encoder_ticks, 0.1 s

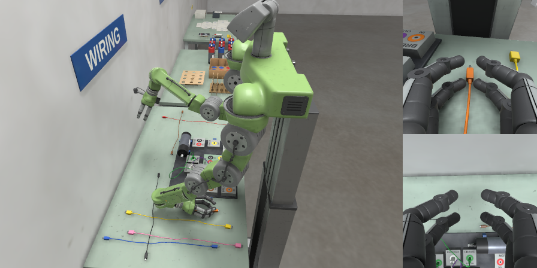R joints 20 -17 88 47 47 -117 112, 568 -338 1113, 41 0 -91, 0 -100 0, 30, tips 18 -23 147, 18 23 146, -18 23 147, -18 -23 147. L joints -25 11 24 15 97 -154 0, 175 20 826, -95 -10 -31, -10 99 0, 15, tips 18 16 146, 18 -15 146, -18 -13 146, -18 13 146. Torso joints 827. Base. Camera 156 914 1925, 6 -80 -59, -100 -8 0
2276,1858,3046,2586,2588,715,3320,30,18,-23,147,18,23,146,-18,23,147,-18,-23,147,1767,2168,2322,2218,3155,299,2052,15,18,16,146,18,-15,146,-18,-13,146,-18,13,146,827,0,0,2048

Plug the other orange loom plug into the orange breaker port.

2276,1857,3047,2586,2589,714,3321,30,18,-23,147,18,23,146,-18,23,147,-18,-23,146,1766,2162,2327,2220,3155,300,2053,6,18,11,146,18,-11,146,-18,-10,147,-18,10,147,826,0,0,2048
